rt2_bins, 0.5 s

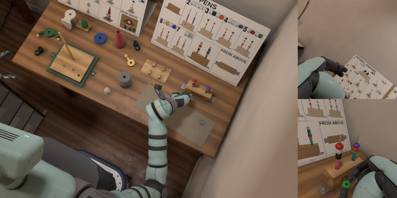R 573 -276 67, 52 25 -81, 43 -90 0, 3, tips 15 27 91, 15 49 92, 6 37 55. L 350 329 209, 72 -69 -1, -69 -72 -9, 81, tips 13 10 103, 18 -89 104, 3 -89 105. Base. Camera 141 -353 1368, 26 13 -96, 44 -90 -1

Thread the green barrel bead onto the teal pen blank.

0 157 65 181 129 128 82 254 128 128 128 128 128 128 128 128 128 128 128 128 128 128 128 0 128 128 128 128 128 128 128 128 128 128 128 128
